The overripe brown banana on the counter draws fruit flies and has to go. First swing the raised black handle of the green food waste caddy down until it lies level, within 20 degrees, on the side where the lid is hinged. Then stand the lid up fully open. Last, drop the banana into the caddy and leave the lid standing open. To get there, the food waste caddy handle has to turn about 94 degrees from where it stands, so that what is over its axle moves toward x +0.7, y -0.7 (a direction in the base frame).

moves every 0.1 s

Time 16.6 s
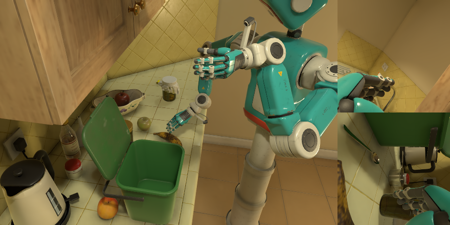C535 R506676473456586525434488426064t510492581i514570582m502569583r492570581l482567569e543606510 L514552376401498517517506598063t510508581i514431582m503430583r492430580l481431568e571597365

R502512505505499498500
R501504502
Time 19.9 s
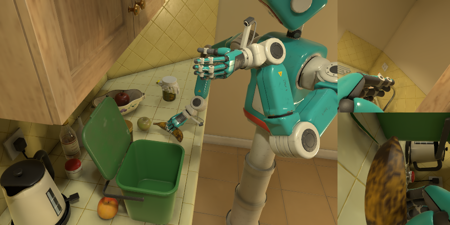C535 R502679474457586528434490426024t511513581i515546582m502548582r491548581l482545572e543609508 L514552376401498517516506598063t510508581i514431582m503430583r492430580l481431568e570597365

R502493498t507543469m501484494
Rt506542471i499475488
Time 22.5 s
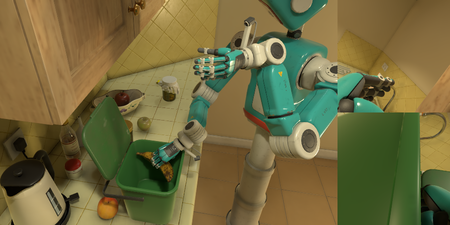C535 R491661407454585524433485428028t511508582i514545583m502546584r492546580l482538572e533626464 L514552376401498517516506598063t510508581i514431582m503430583r492430580l481431568e570597365

Rt502533489i499484494m501489496r500497499
Rt502535487i499482494r500496499
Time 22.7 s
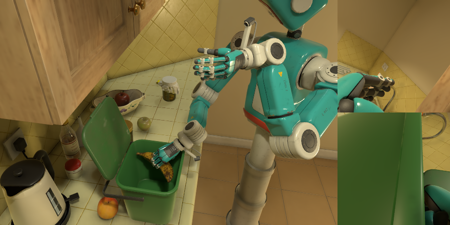C535 R491661407454585524433485428026t511510582i514545583m503546583r492546580l482538572e533626463 L514552375401498517516505598063t510508581i514431582m503430583r492430580l481431568e570597365

Ri499483494r500497500
Rt500523495i500492499m500497499r500503501l498507501
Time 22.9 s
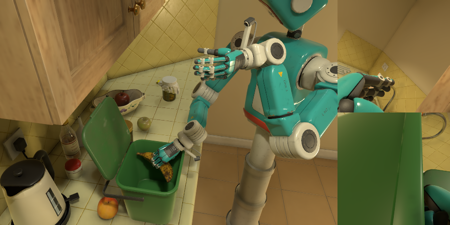C535 R491661407454586524433485428025t511511582i513545583m503546583r491546580l482538572e533626464 L514552375401498517516505598063t510508581i514431582m503430583r492430580l481431568e570597365

Rt499500502i500510502m500512501r500514501l497517501
Rt499484500i501522500m500522500r501519500l499527497
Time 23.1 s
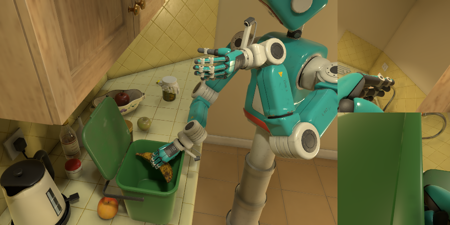C535 R491661407454586524433485428033t510509583i514552585m503552584r491554581l480549574e533626464 L514552376401498517516505598063t510508581i514431582m503430583r492430580l481431568e570597365

Rt499481498i500522497m500522498r500520499l500520496
Rt500482496i500517496m500515498l501512496
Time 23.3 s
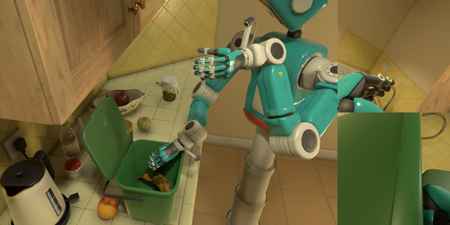C535 R491661407454586524433485428056t510499583i514565584m503565584r492564581l480562571e533626464 L514552376401498517516505598063t510508581i514431582m503430583r492430580l481431568e570597365

Rt500492498i500506498m500505499r500506499l501507497
Ri500502500l501504498
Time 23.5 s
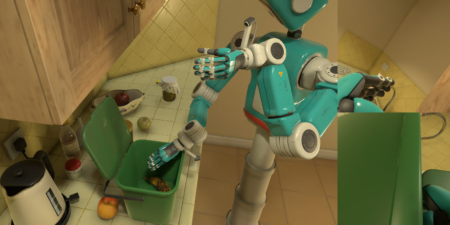C535 R491661407454586524433485428064t510491581i514570582m503570583r492570580l481567568e533626464 L514552376401498517516505598063t510508581i514431582m503430583r492430580l481431568e570597365

R501498501t500501500
R501488501
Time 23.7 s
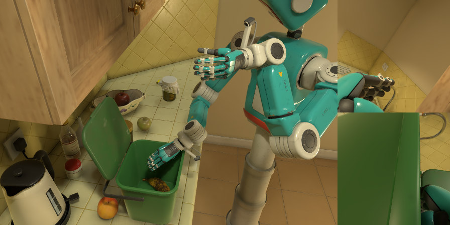C535 R491660407454586524433485428064t510492581i514569582m503570583r492570580l481568568e533626464 L514552375401498517516505598063t510508581i514431582m503430583r492430580l481431568e570597365

R502476501
R503465502e489492502
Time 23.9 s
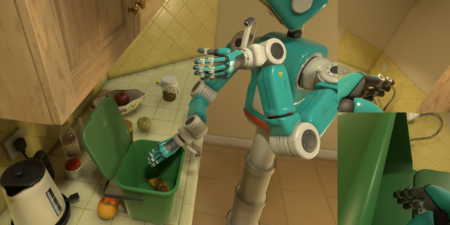C535 R491654407454586524433484428064t510493581i514570582m503570583r492570580l481568568e532625464 L514552375401498517516505598063t510508581i514431582m503430583r492430580l481431568e570597365

R503457502e487490501
R503451503e486489498
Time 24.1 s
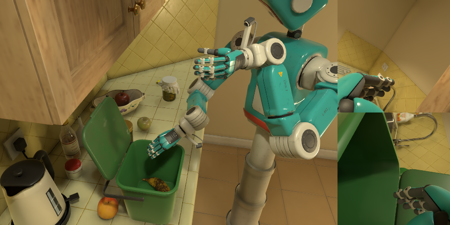C535 R492645407454586524433484428064t510492581i514570582m503570583r492570580l481568568e529623465 L514552376401498517516505598063t510508581i514431582m503430583r492430580l481431568e570597365

R504449503e486488495
R504452503
